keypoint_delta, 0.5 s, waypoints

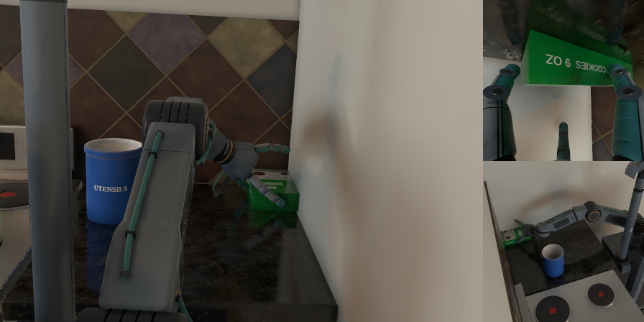R 89 387 1290, 71 52 49, -28 -43 86, 142, tips 0 -80 147, 71 41 147, -71 41 147. Camera 448, 1 26 97, 100 -5 0

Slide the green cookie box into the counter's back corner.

R474426426501499501501499501t500499500i499500500m499500500
